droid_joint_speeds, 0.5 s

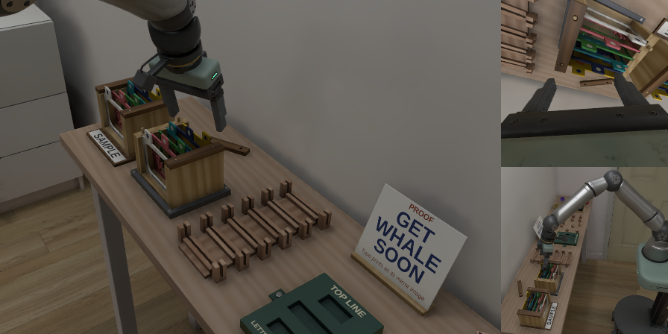R joints 12 47 46 86 -42 47 19, 654 199 158, 24 12 -96, -44 90 1, 89. Torso joints 524. Camera 253 -512 612, 49 66 -57, 82 -58 2

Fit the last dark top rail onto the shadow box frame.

[-0.12, 0.73, 0.55, -1.08, 0.06, 0.47, -1.93, 0.18, 0.000]
